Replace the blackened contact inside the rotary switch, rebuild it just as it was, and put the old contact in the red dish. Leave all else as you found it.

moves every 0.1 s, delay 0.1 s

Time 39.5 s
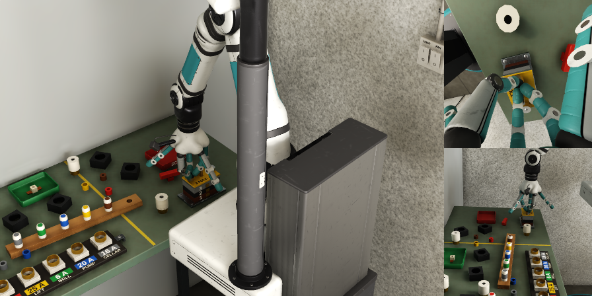C535 R473790634499600501540500591006t500489647i612464630m507509646r493509647l388464630e505645582

R502504499500447499500
R502504499499447500500m499500500
R502504499499447500500r502498499
R502504499500447499500t500499501
R502504499500447499500
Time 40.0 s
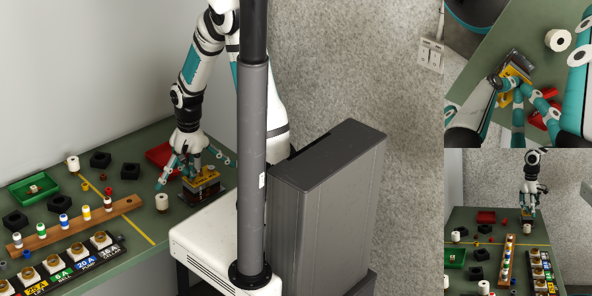C535 R473790634499600500445500584006t500489646i612464630m507509646r494510647l388464630e505645582

R502504499500447500500
R503504499500447500500t500498501
R503504499500447500500
R502504499500447499500m498500500r502497499
R503504499500448499500
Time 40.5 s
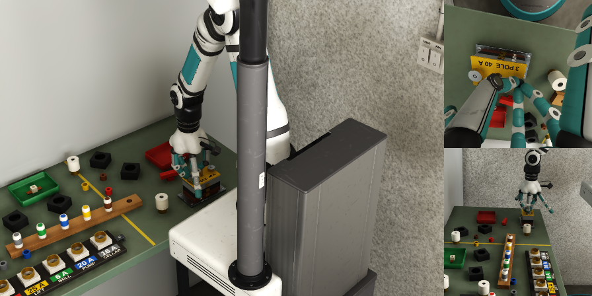C535 R473789634499600501401499490006t500490646i612464630m507509647r494510647l388464630e505645582

R503504500500447499500
R503504500500447499500
R503504499499447499500
R503504500500447499500
R503504500500447500500m499499500
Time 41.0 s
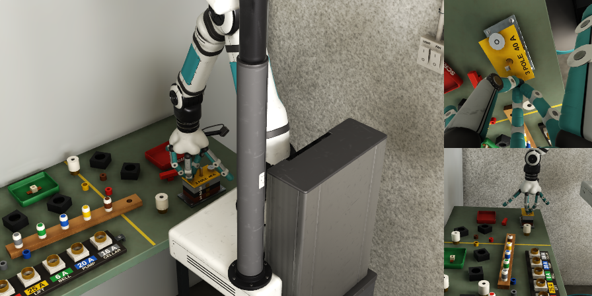C535 R473789634500600500446500416007t500489647i612464630m506510647r493509647l388464630e505645582

R503504500500450500500r504498498
R503504501500467499500
Rm500498499
R502504501500497500500r505499498
Rm501498499
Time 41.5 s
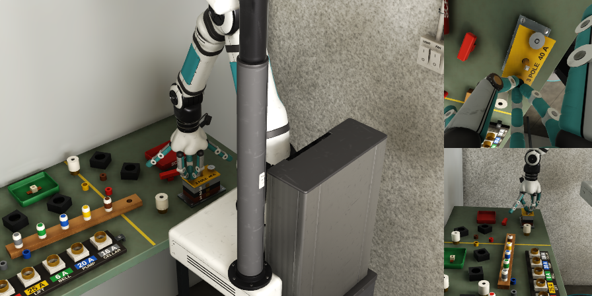C535 R473789634500600500511500401007t500489647i612464630m505510647r492508647l388464630e505645582

Rr505499498
Rr506499498
R502500500
R503496500500502500500
R502496501500519500500r503499499
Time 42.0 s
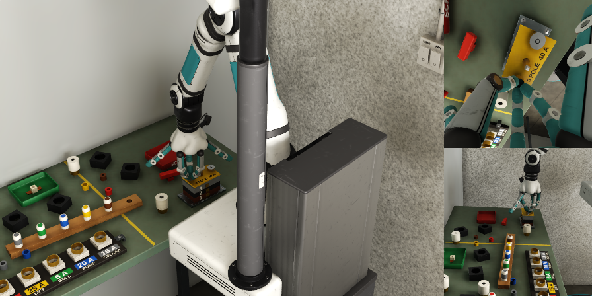C535 R473789634500600500511500401007t500489647i612464630m507509647r493509647l388464630e505645582

R502497501500540500500t500501500m499500500r501499499
R501499500500549500500r499500500
R501499499500551500500t500501499
R501499499500552500500
R501499500500552500500
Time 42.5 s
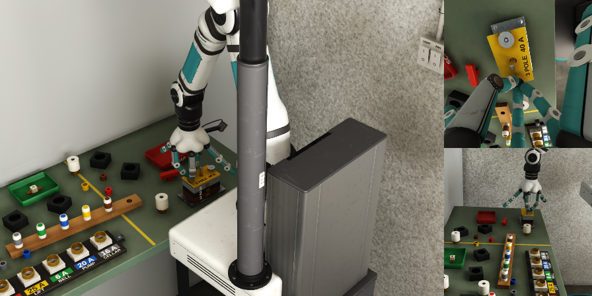C535 R474788634500600500436500423007t500489647i612464630m508509647r493509647l388464630e506644581

R501500500500551500500
R501500500500551500500
R501500500500552500500
R501499500500552500500
R500499499500552500500
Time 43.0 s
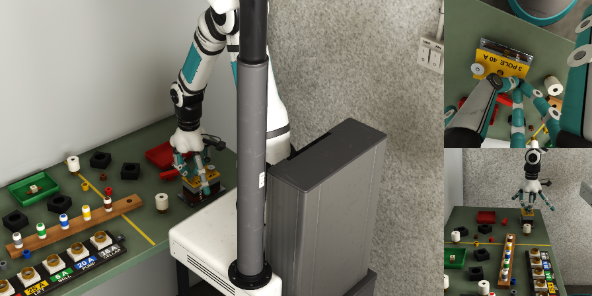C535 R474788634500600500400500501007t500489646i612464630m508509647r493509647l388464630e506644581

R500500499500552500500
R501500500500551501500
R501499500500551501500
R501499500500552500500
R501500500500552500500
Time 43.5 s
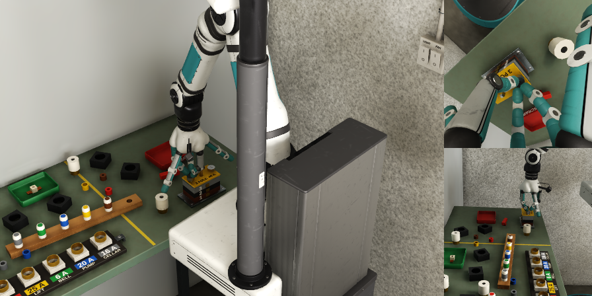C535 R474788634500600500446500584007t500489646i612464630m508509647r493509647l388464630e506644581

R501500500500551500500
R501499500500551501500
R501499500500552501500
R502499499500552500500
R501500499500551500500
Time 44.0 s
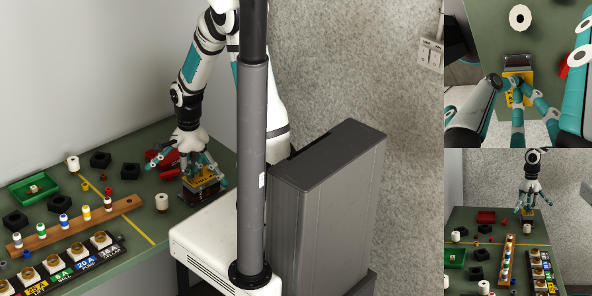C535 R474788634500600500542500591007t500489646i612464630m508509647r493509647l388464630e506645581

R501500500500551500500
R501499500500552500500
R501499500500552501500
R501499499500551501500
R501499499500551500500
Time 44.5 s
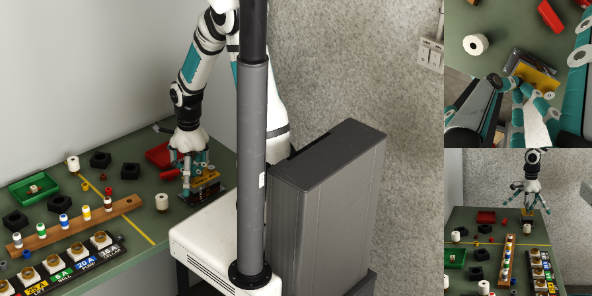C535 R474788634500600500599500515007t500489646i612464630m508509647r493509647l388464630e506645581

R501500500500551500500
R501503500500538500500
R501506500500517500500
R501506500500490500500
R501505500500465500500t500499501
